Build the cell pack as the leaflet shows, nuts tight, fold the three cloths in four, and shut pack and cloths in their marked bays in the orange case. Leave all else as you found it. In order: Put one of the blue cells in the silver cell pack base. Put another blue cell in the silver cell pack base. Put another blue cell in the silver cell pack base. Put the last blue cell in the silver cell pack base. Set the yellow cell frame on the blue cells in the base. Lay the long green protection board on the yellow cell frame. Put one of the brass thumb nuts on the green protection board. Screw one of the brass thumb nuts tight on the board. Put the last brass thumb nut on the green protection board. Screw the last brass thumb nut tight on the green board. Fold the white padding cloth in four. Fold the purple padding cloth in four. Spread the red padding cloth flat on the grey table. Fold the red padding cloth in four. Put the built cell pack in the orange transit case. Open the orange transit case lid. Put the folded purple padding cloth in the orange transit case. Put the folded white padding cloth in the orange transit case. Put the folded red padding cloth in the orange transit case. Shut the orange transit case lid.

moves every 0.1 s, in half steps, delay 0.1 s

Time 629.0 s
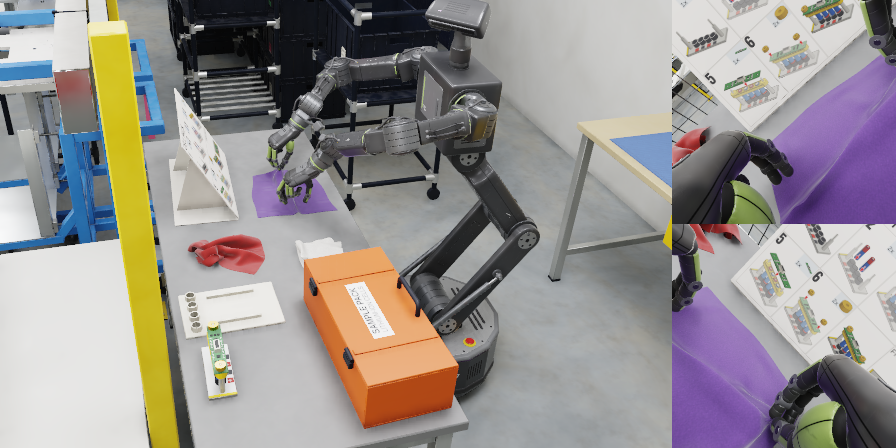C534 R462805788497600499411497455000t516545622i523556624m506555624r490543556l478542551e509756873 L476808742495600500599505511047t515484624i524422625m507422625r490460566l479461559e550728693

L502510501
L502504499
hold
hold
hold
L502504501
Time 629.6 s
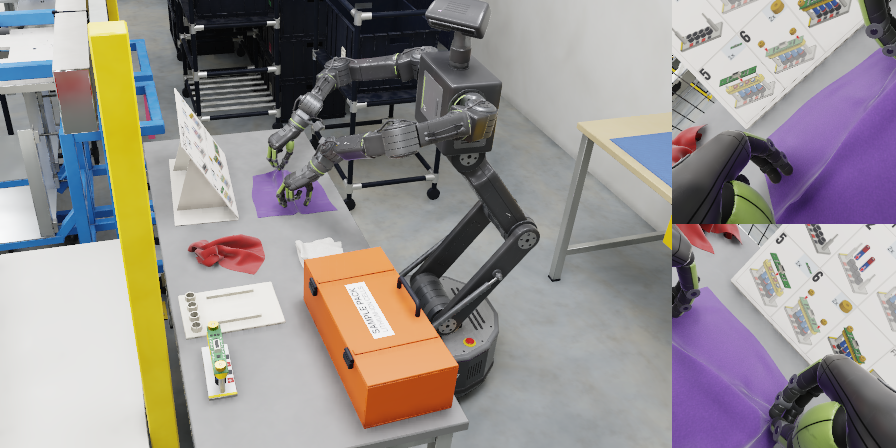C534 R462805788497600499411497455000t516545622i523556624m506555624r490543556l478542551e509756873 L476810742495600500599505511049t515485624i524421625m507420625r490460566l479461559e549730693

L502510501
L502510501
L502508499
L502506499
L502504499
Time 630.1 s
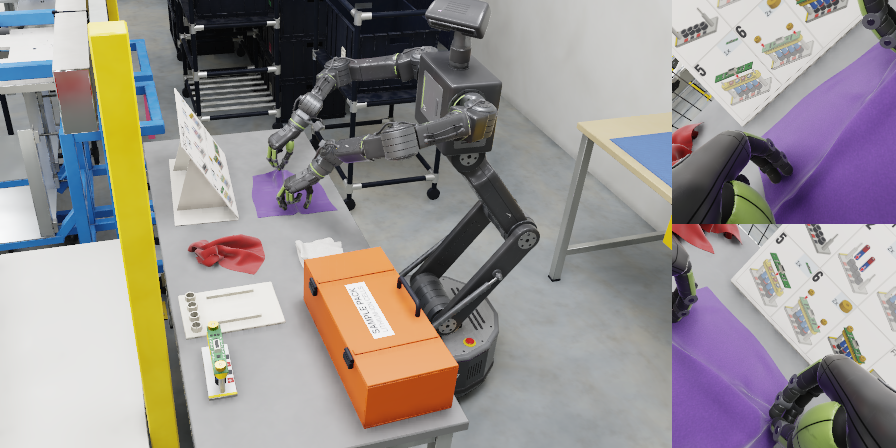C534 R462805788497600499411497455000t516545622i523556624m506555624r490543556l478542551e509756873 L476813742495600500599505511049t515485624i524421625m507420625r490460566l479461559e549731693

L502506499
hold
Lt501500501
L502506499t501499501i500502500m500502500
Lt501495500i499502500
Lt502488499i499505500m500505499r500499498l500499499
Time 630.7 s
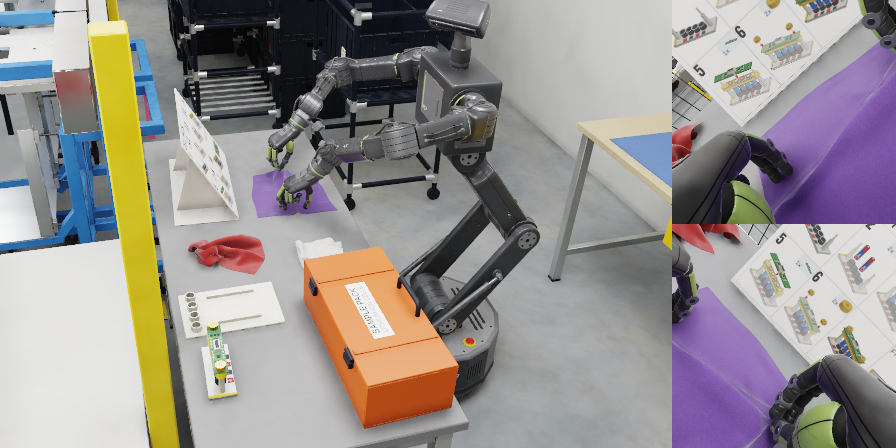C534 R462805788497600499411497455000t516545622i523556624m506555624r490543556l478542551e509756873 L476813742495600500599505511049t514486624i524422625m507421625r490460566l479461559e549732694

Lt502482497i499507499m500507498r500500497l500500497
Lt502478496i499510499m499510498r500500497l501500497
Lt501485497i500508499r500500497l501499497
Lt499509503i501499501m500499502r500500503l500500503
L504504499t499514503i501496501r500500502l500500503
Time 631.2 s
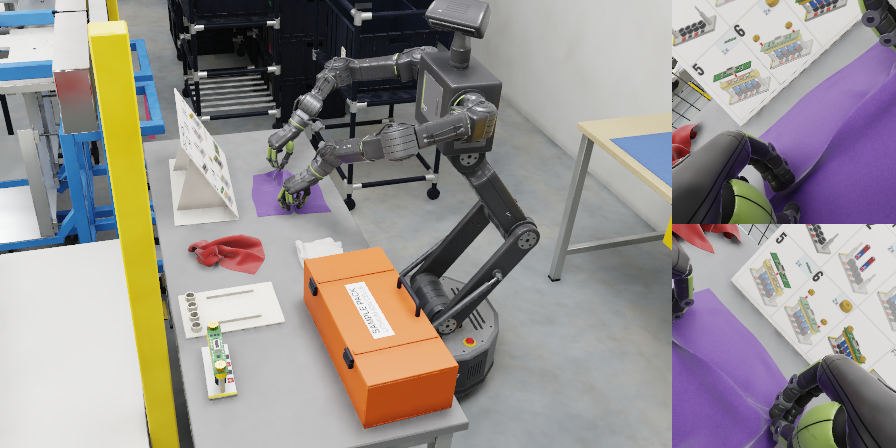C534 R462805788497600499411497455000t516545622i523556624m506555624r490543556l478542551e509756873 L476814742495600500599505511016t516464621i523432624m506432623r490460562l479461556e549732694

R502496501 Li501495501l500500503
L506508498t500512502r500500501l500500501
Lt500508502i500502500m500501500l500500501
hold
Lt500504502m500503500
L506508500t500498500i500502499m500503499
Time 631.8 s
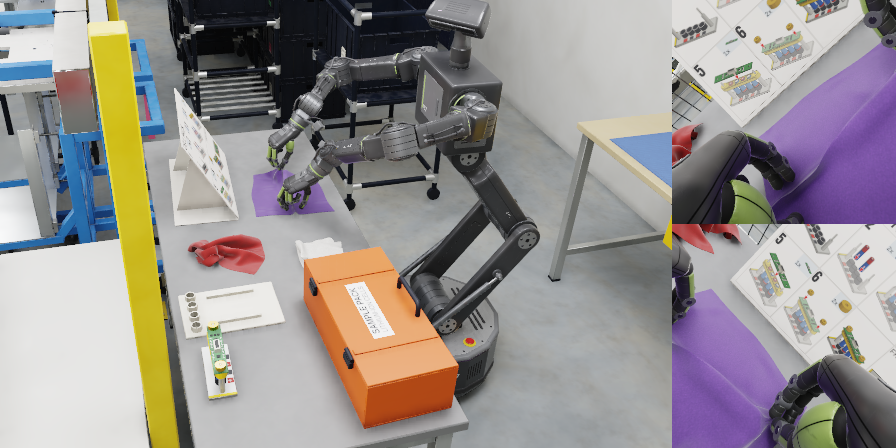C534 R462805788497600499411497455000t516545622i523556624m506555624r490543556l478542551e509756873 L476813742495600500599505511029t515473623i524429625m506429625r490460566l479461559e549732694

Lt501489498i499506499m500507498r500499498l500500498
Lt502485496i499509498m500508497r500500497l501500497
L503506497t502481494i499510498m500509497
Li499508498m500507498r500500497l501499497
L504504499t499514504i501495502m500495503r500500499l500500499
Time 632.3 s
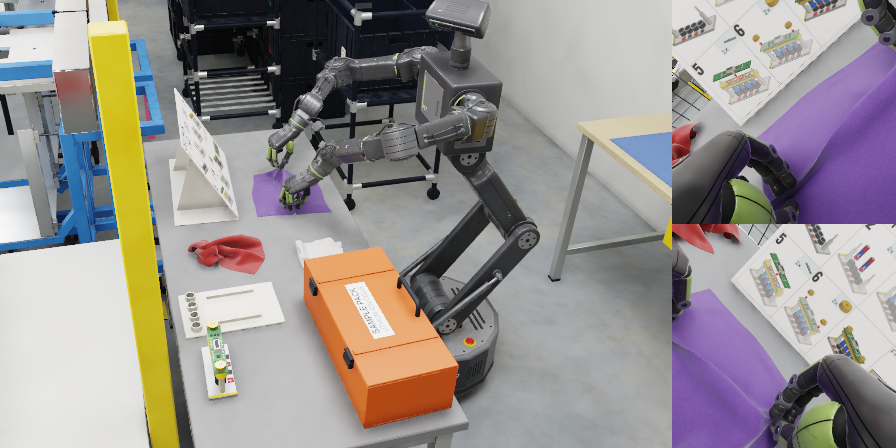C534 R462805788497600499411497455000t516545622i523556624m506555624r490543556l478542551e509756873 L476814742495600500599505511005t516459620i523438623m506438622r490460563l479461557e549732694

Lt499520506i501491503r500500502l500500502
L502498501500500500500t499520505i502490503m500493503r500501503l500501503
L502500499t499514503i501493502m500495502l500500502
Lt499511502i500498500m500498500r500500502l500500502
Li500502500m500500499
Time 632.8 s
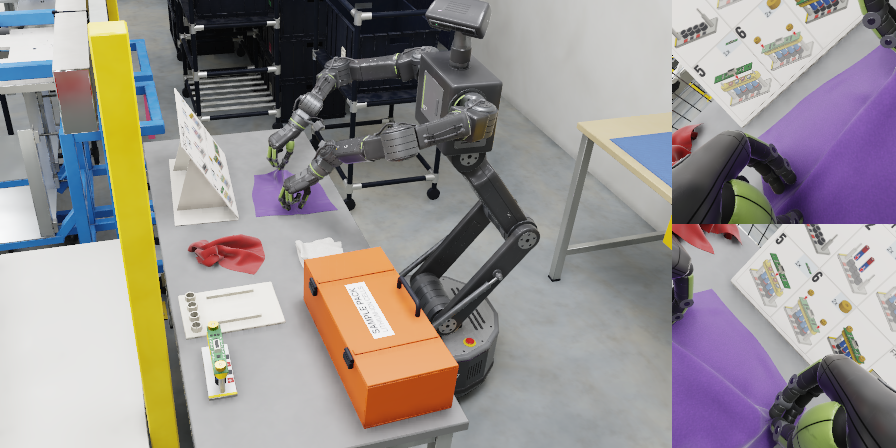C534 R462805788497600499411497455000t516545622i523556624m506555624r490543556l478542551e509756873 L476813742495600500599505511024t515471624i524431626m506433626r491461565l479461558e549732693

Lt499508501i500503499m500501499
Lm500501500
Lt500506501
hold
Lt500504501
Lt500503501
L504506499499500498500
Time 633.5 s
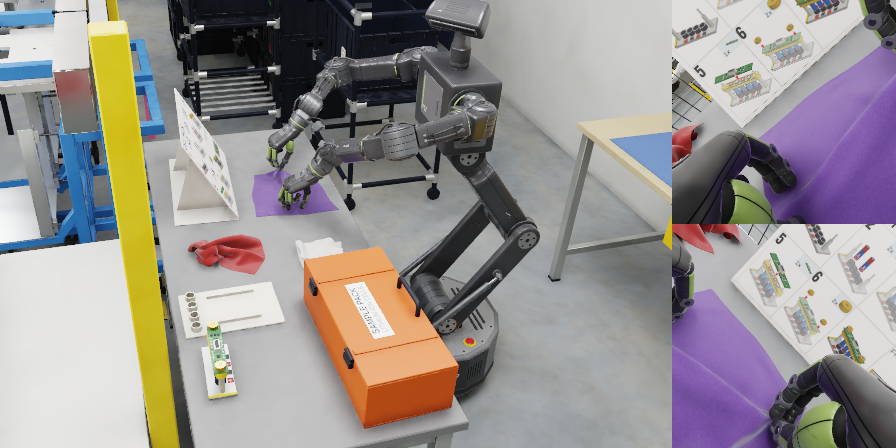C534 R462805788497600499411497455000t516545622i523556624m506555624r490543556l478542551e509756873 L476813742495600500599505511027t515476625i524433625m506433625r491460566l479461560e549732693

L504506499501500496500t500502500
L504506499501500496500
Lt500502500
L504504499499500498500
Lt500501500
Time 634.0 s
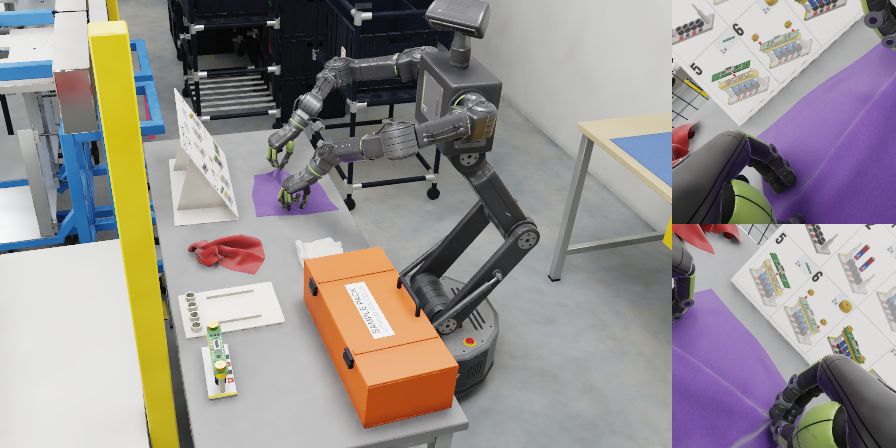C534 R462805788497600499411497455000t516545621i523556624m506555624r490543556l478542551e509756873 L476813742498600501599502511026t515475624i524433625m506433625r491460566l479461560e549732694

Lt500497500i499501500m500502500
L504506499t501488497i499505499m500506498r499499498l500500498
Lt502479494i499509497m500509496r500500497
Lt502478493i499510497m499510496l501500497
Li499508498r500500497
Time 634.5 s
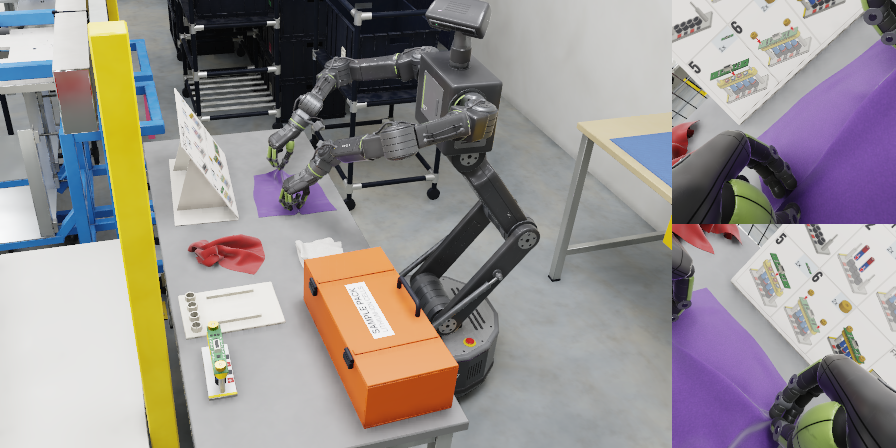C534 R462805788497600499411497455000t516545622i523555624m506555624r490543556l478542551e509756873 L476814742498600500599502511005t516460621i523440623m506441622r490460564l479461558e548732694

Lr500500497l501499497
L504502501t500496499m500502500
Lt500499500i500502500m501501501r500500497l500500498
L502504501t499502502i500501501m501500502l500500498
Lt499504502i500500501m500499501r500499497l500500498
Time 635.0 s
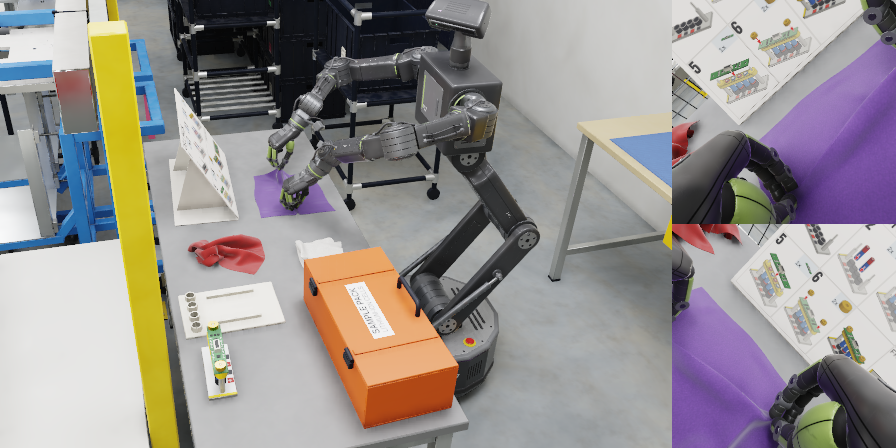C534 R462805788497600499411497455000t516545621i523555624m506555624r490543556l478542551e509756873 L476814742498600500599502511000t517456620i523443623m506444623r491460560l479460554e548732694

L504506501t499505502m500499501l500499498
Lt499504502i501498501l500499499
Lt500503501r499499501l500499500
Lt500505502i501497502m500497502r499500503l500500502
Lt499506502i501496502r500501504l501501505
L504506501t499507502m500496501r500501506l500501504
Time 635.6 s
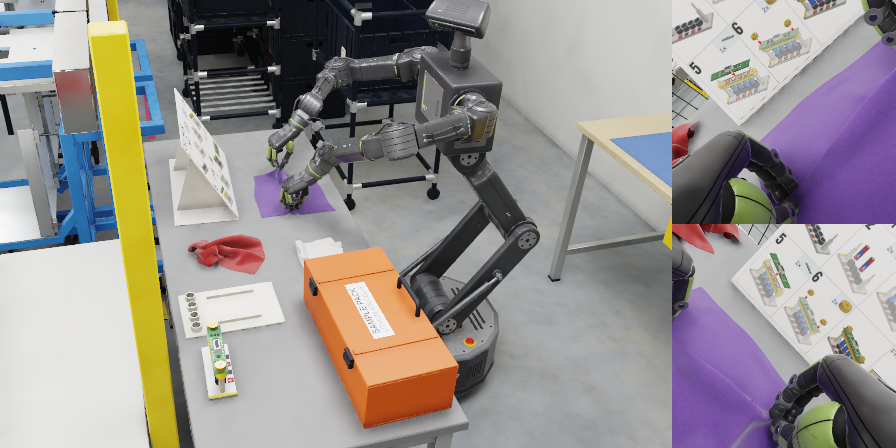C534 R462805788497600499411497455000t516545621i523555624m506555624r490543556l478542551e509756873 L476814742497600500599503511002t516461623i523444624m506443624r490459559l479459554e548732694

Lt500502501i500498501m500499501r500500506l500501505
L504506499t500495499i500501500m500503500r500500502l500500502
Lt501490497i499504499m500506498r500499497l500500498
Lr500500497l501500497
Lt501489496i499506498m500505498r500500497l501499498
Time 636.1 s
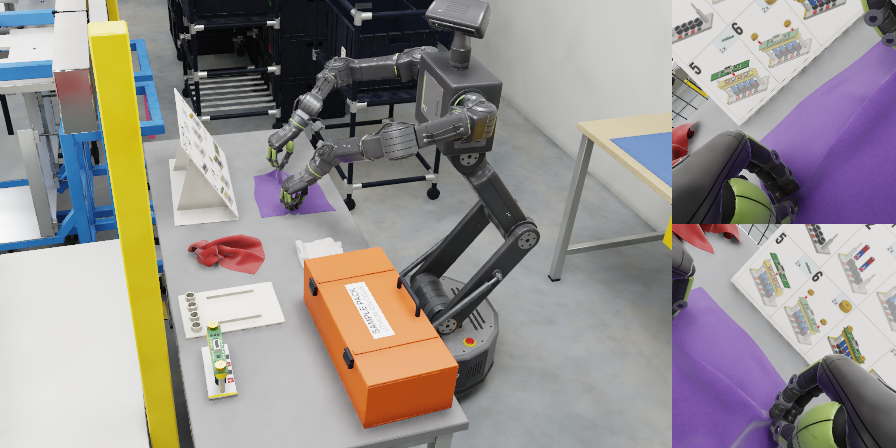C534 R462805788497600499411497455000t516545621i523555624m506555624r490543556l478542551e509756873 L475814742497600501599502511000t516458622i523444624m506445624r490459563l478460557e548732694

L506504500t501490496r500500497l501499498
Lt502486494i499507497m499507497l500500498
Lt502484493i499508497r500500497l500500498
L504506499r500499497l500500498
Ll500499498
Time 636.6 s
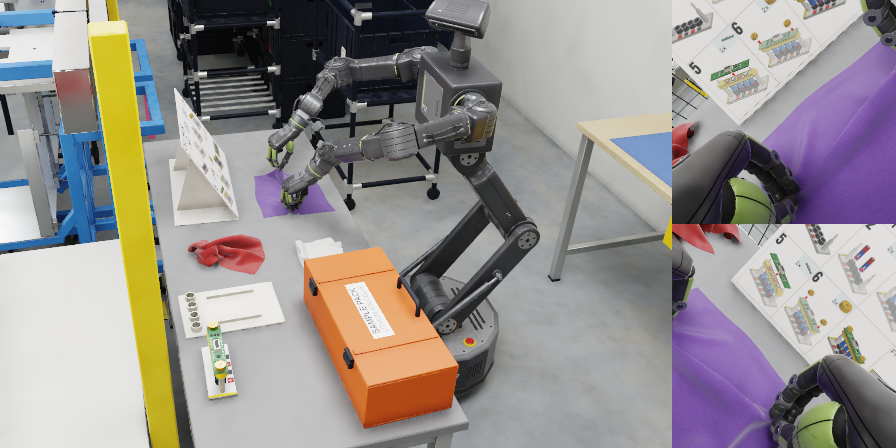C534 R462805788497600499411497455000t516545621i523555624m506555624r490543556l478542551e509756873 L476814742498600501599502511000t516458622i523445624m505446624r490460559l479460554e548732694

Ll500499498
Lm500507496r500499499
Ll500499499
Lr499499499
Lm500507497r499499499
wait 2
L502498499500500500500t502484493i498508497
L502496499
L502488499
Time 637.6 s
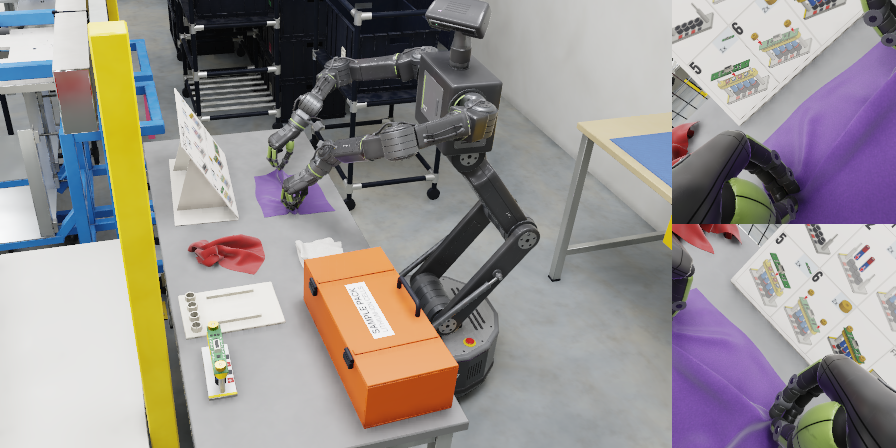C534 R462805788497600499411497455000t516545621i523555624m506555624r490543556l478542551e509756873 L476814742497600501599502511000t516458622i523445624m506447624r490457556l478458551e549732694

L502476499
L502468499498500501500
L500466500
L500468500
L500472500
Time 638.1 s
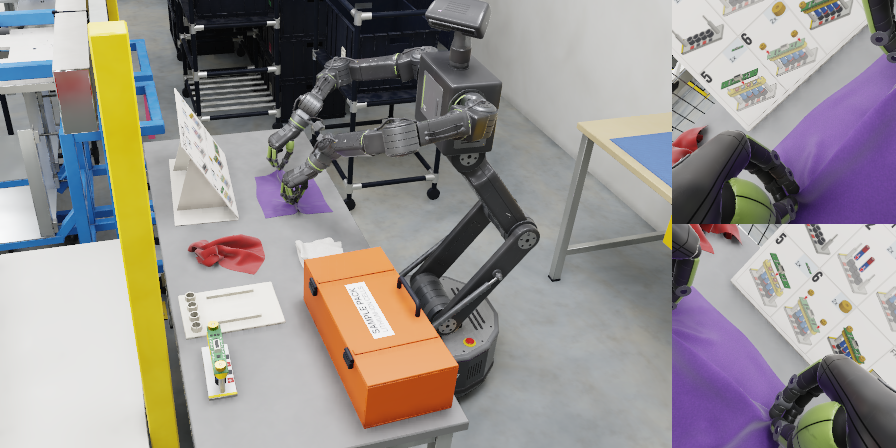C534 R462805788497600499411497455000t516546621i522554624m506555624r490543556l478542551e509756874 L475807742497600500599503511000t516457622i523445624m506447624r490457556l478458551e549729693

L500480500498498501500
L500488500
L502492501
Rt501510496
hold
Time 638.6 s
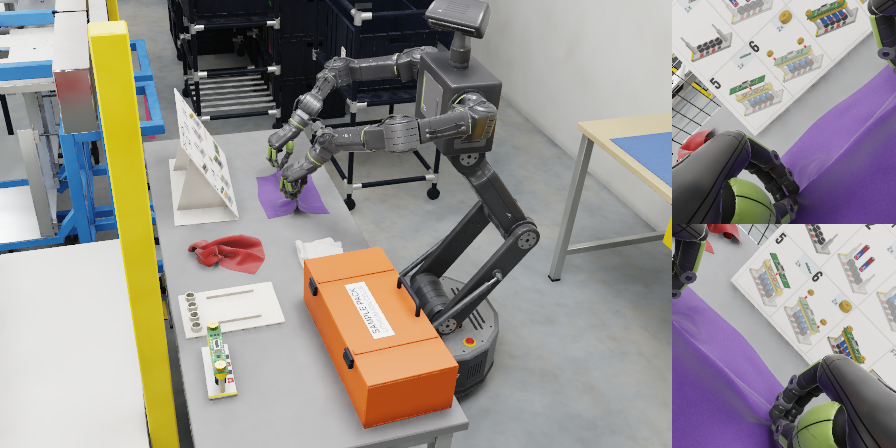C534 R462805788497600499411497455000t516547621i522554624m506555624r490543556l478542551e509756874 L475804742497600499599503512000t516457622i523445624m506447624r490457556l478458551e550726693

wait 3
R502494499 L500494500
R500486500 L498486501
R498476499 L496476499e502482501
R496468499500502500500 L495468497e502482501
R493460498 L495460497e504480501
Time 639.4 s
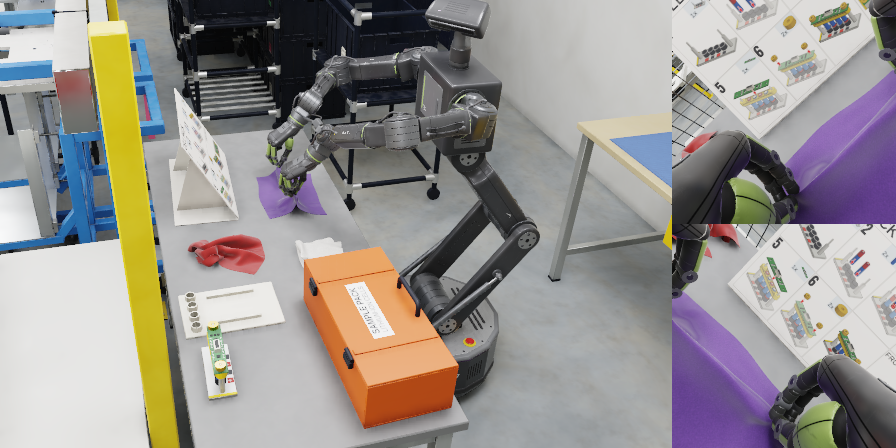C534 R461802788497600499410497456000t516547621i522554624m506555624r490543556l478542551e509755873 L474800742497600499599503512000t516457622i523445624m506447624r490457556l478458551e550724693

R493454496500502500500 L493454496501500502500e504478501
R493454496500502500500 L491454497e503478503
R491456498500502500500 L489456497e503480503
R487458498500502500500 L487458498e500484506
R482458495 L484458496e500486506
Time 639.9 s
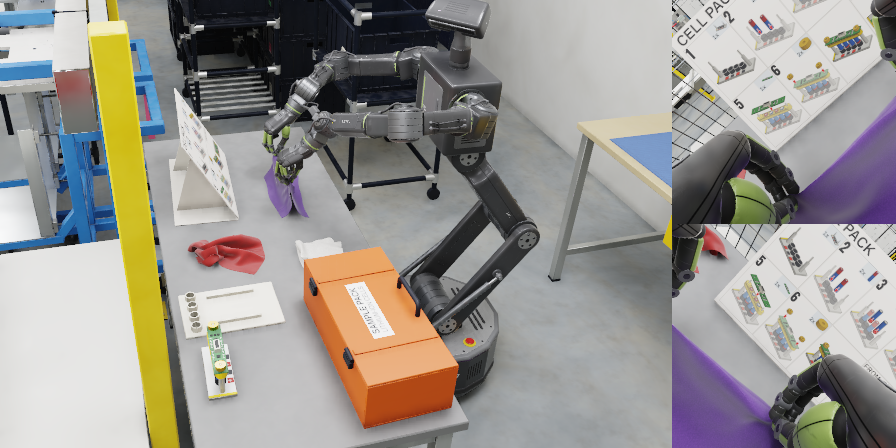C534 R459790787497600499410497457000t516547621i522554624m506556624r490543556l478542551e507750872 L471789741497600499599503512000t516457622i523445624m506447624r490457556l478458551e552718694

R477462494 L479462492e497488509
R477464492500502500500 L474464491
R477468492 L475468493
R479472494 L479474494
R484480496 L486480496
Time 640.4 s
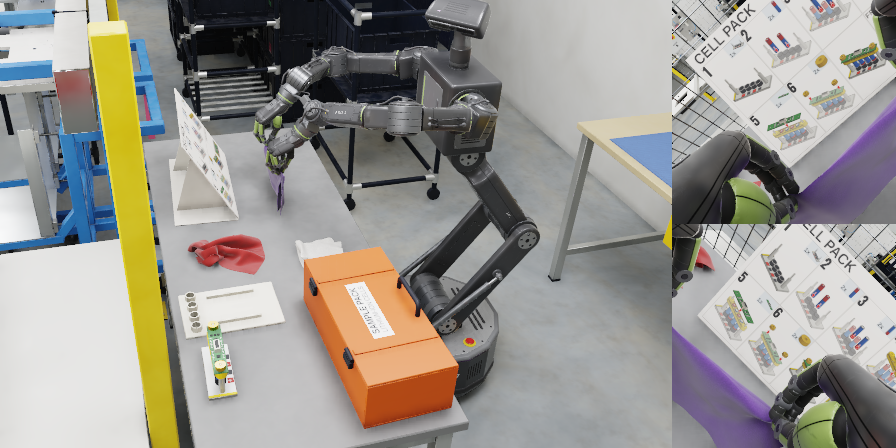C534 R452781785497600499409497458000t516547621i522554624m506556624r490543556l478542551e505745867 L465780739497600500599503512000t516457622i523445624m506447624r490457556l478458551e551715696

R492488500t501510496 L491486498
R498492501499500502500
hold
Ri499494498m500493497
hold
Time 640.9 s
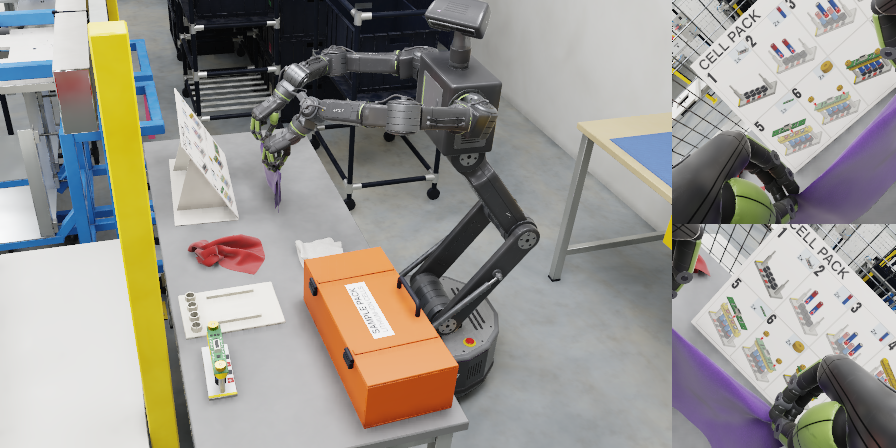C534 R450779784496600498409496458000t516547621i522554624m506556624r490543556l478542551e505744866 L463777738497600499599503512000t516457622i523445624m506447624r490457556l478458551e550715697

hold
hold
hold
hold
hold
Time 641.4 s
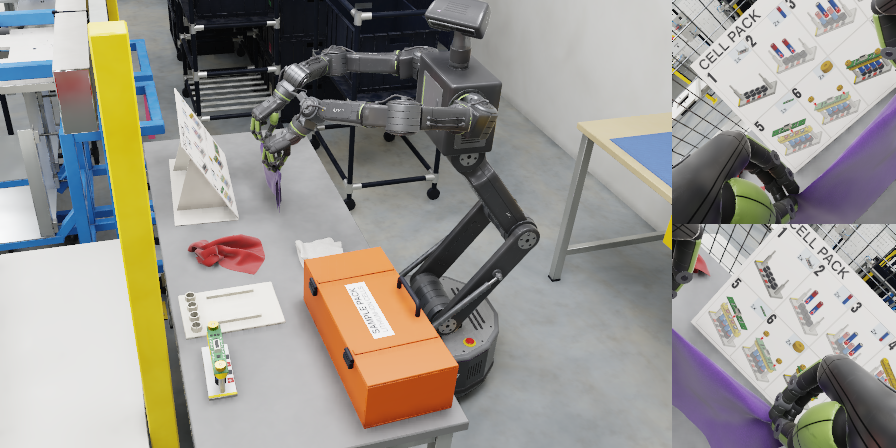C534 R450779784496600498409496458000t516547621i523554624m506556624r490543556l478542551e505744866 L463778738497600499599503512000t516457622i523445624m506447624r490457556l478458551e550715697

hold
hold
hold
hold
hold
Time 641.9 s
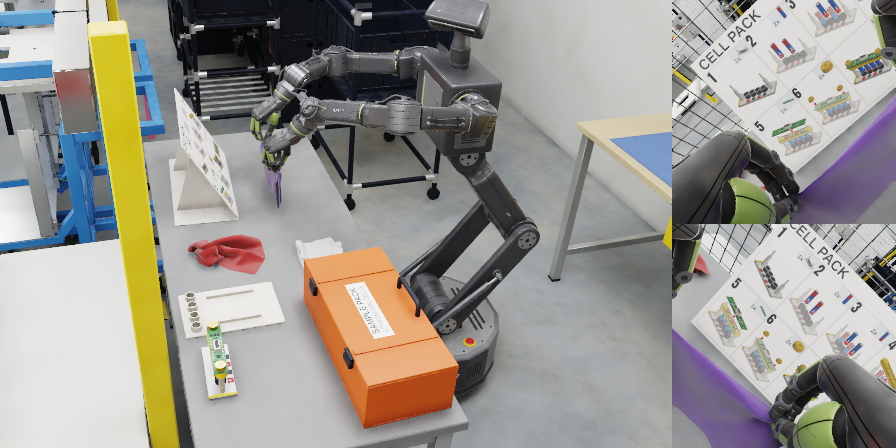C534 R450779784496600498409496458000t516547621i523554624m506556624r490543556l478542551e505744866 L463778738497600499599503512000t516457622i523445624m506447624r490457556l478458551e550715697

hold
R504502501 L504500501
R509506502 L509504502
R516512504 L516512504501500502500
R521516506501500502500 L521516506
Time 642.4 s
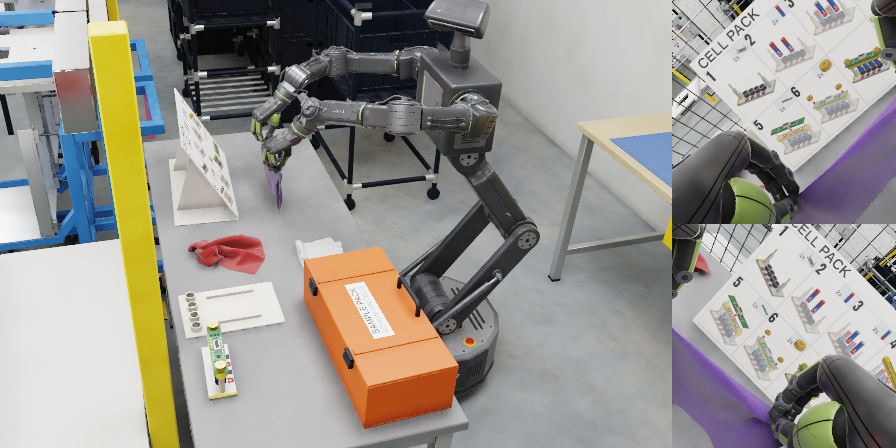C534 R451780785496600498409496458000t516547621i523554624m506556624r490543556l478542551e505744866 L464779739496600499599504512000t516457622i523445624m506447624r490457556l478458551e550715696

R523520506499500502500 L523520506499500504500
R525522505499500502500 L525522507
R525520507499500502500 L527522506499500502500
R528518508499500504500 L527518506499500504500e506502492
R530514508497498505500 L530514508500502506500
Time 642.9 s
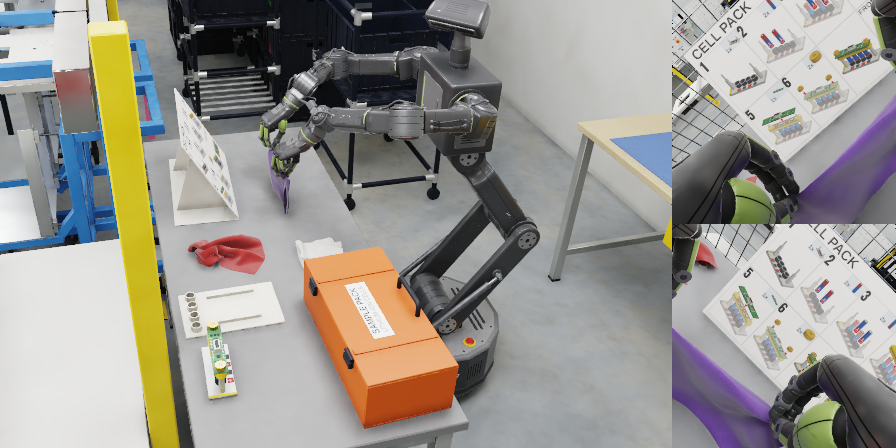C534 R457786786494600497409493459000t516547621i523554624m506556624r490543556l478542551e507748870 L470785740493600499599507512000t516457622i523445624m506447624r490457556l478458551e552717694

R532512509495500506500m499492497 L532510509500500506500
R532510509496500507500 L534510509500500506500
R534510509498500507500t501511495 L534508509500500508500
R534508509498500507500i499493497e508506519 L534508509498500509500
R532508509496500507500e508504520 L532508509498500507500
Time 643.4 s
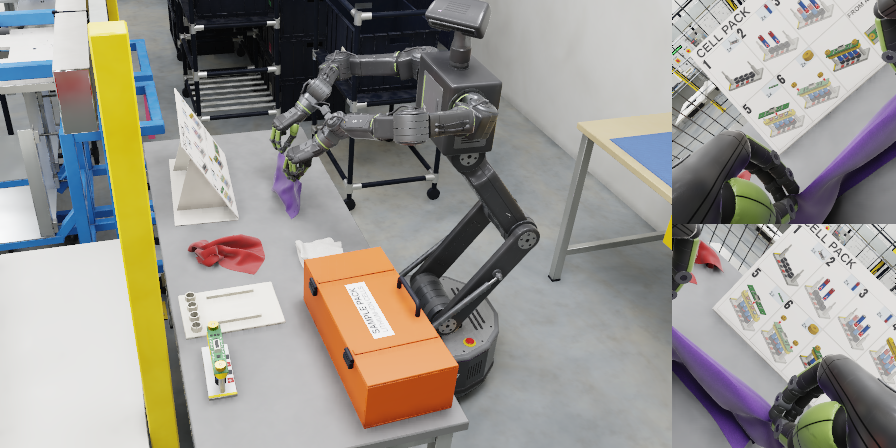C534 R465790788487599494410486459000t516547622i523554624m506555625r490543556l478542551e509752877 L478788742486599499598514512000t516457622i523445624m506447624r490457556l478458551e555718690

R531506507496500507500 L531508507498500507500
R530508508497500505500 L530506508500500506500
R523504506499498504500 L523504506499500504500e501504498
R514502504499500502500 L514502504
R507500502 L507500502501500502500
